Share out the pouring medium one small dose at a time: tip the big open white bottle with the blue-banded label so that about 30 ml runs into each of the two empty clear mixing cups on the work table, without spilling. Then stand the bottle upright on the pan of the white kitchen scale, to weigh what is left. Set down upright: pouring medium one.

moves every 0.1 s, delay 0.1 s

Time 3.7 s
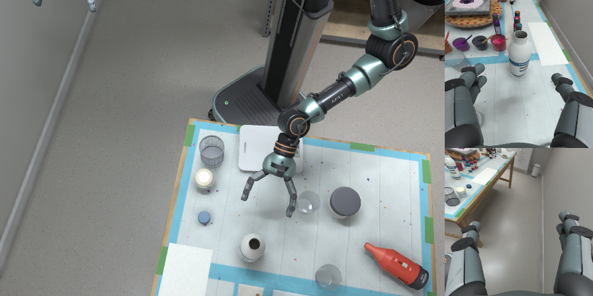C569 R380711450492546411403476496126t500425646i512574647m488574647e453696541 L524753311473556422406500533112t500565645i512436647m488436647e604698399

hold
R501499501
hold
hold
hold
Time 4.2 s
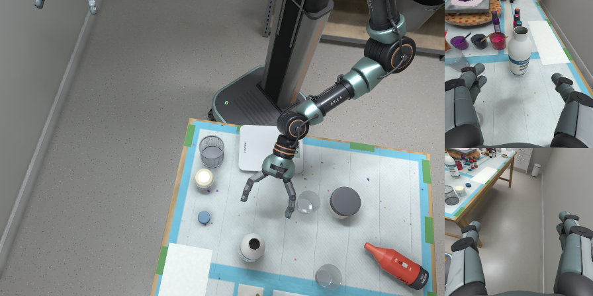C569 R380712450492546411403476496126t500425646i512574647m488574647e453697541 L524754310473556422406500533112t500565645i512436647m488436647e604699399

L498505494t500492501i500507500m500507500
L496511486i500511500m500511500
L493516479t500494500
L491518476t500499500i500504500m500504500
L490522472i500502500m500502500
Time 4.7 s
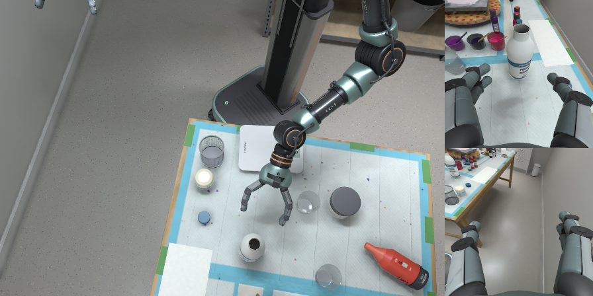C569 R380712450492546411403476496126t500425646i512574647m488574647e453698541 L521761303473556422406500533095t500558646i512446647m488446647e595703397

L490523470t500499500
L491521472t500496500
L491518474t500498500i500501500m500501500
L493514479t500493500i500506500m500506500
L495511483t500498500i500501500m500501500
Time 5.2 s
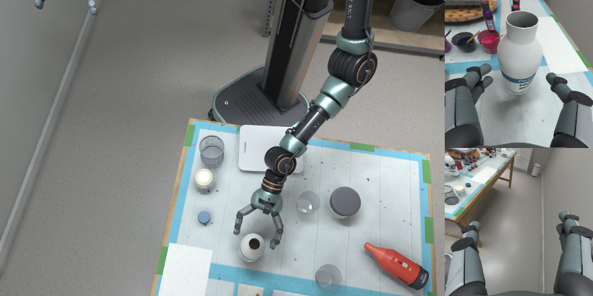C569 R380712450492546411403476496126t500425646i512574647m488574647e453698541 L516772288473556422406500533089t500555646i512448647m488448647e577704391

L497508489t500493500i500505500m500505500
L498505493t500501500i500498500m500498500
L500502497
hold
L501498500
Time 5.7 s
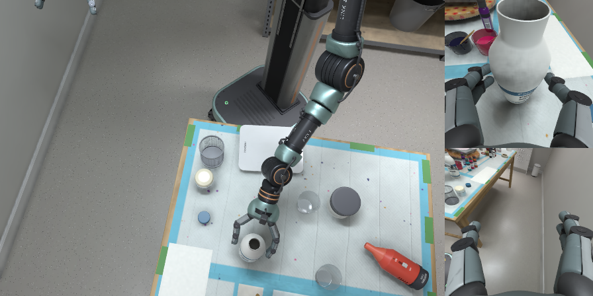C569 R380712450492546411403476496126t500425646i512574647m488574647e453698541 L515775285473556422406500533087t500553646i512449647m488449647e571703388

hold
Lt500495500i500504500m500504500
L501499501t500494500
Li500505500m500505500
Li500505500m500505500
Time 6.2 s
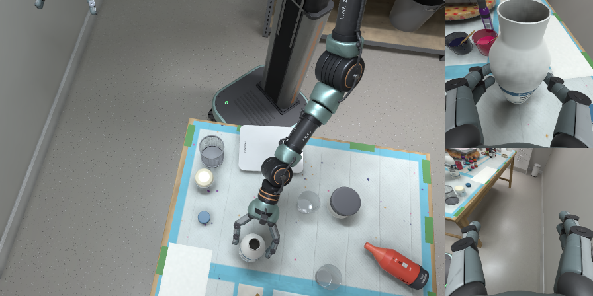C569 R380712450492546411403476496126t500425646i512574647m488574647e453698541 L515774285473556422406500533079t500548646i512452647m488452647e571703388

Li500505500m500505500
Lt500499500i500505500m500505500
Lt500498500i500505500m500505500
Lt500497500i500505500m500505500
Lt500497500i500505500m500505500
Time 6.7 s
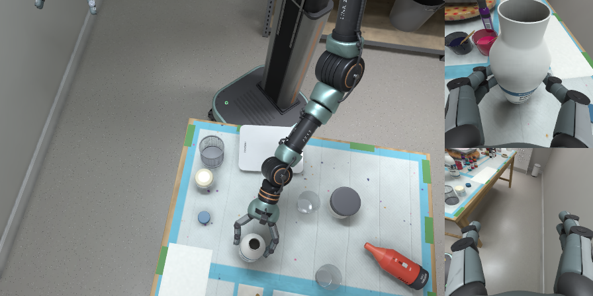C569 R380712450492546411403476496126t500425646i512574647m488574647e453698541 L515774285473556422406500533070t500546646i512459647m488458647e571703388

Lt500497500i500505500m500500499
Lt500496500i500500499m500499500
Lt500495500i500499500m500499500
hold
Li500505500m500505500
Lt500487498i500514498m500512499
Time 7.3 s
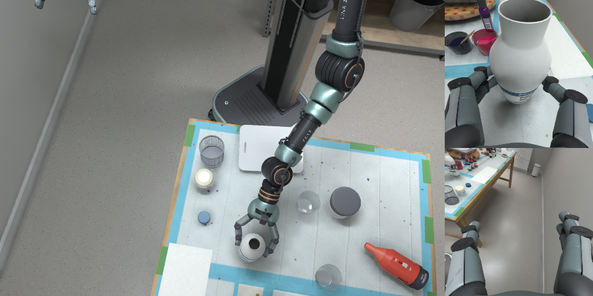C569 R380712450492546411403476496126t500425646i512574647m488574647e453698541 L515774285473556422406500533064t500541646i512460647m488459647e571703388

Lt500478495i500521496m500519497
L501497501t500476494i500520496m500519496
L502491500t500474494i500522496m500520496
L504483500m500520497
L508473498
L515469498
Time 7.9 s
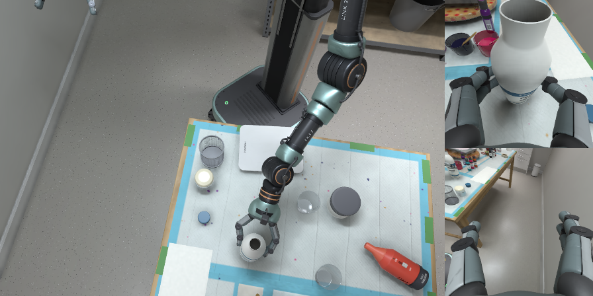C569 R380712450492546411403476496126t500425646i512574647m488574647e453698541 L516771284473556422406500533060t500539645i512463646m488462646e576703388

L525467495500501497500
L533469492501502494500
L540472489501504489500
L545475488502504486500
L548479488502504483500
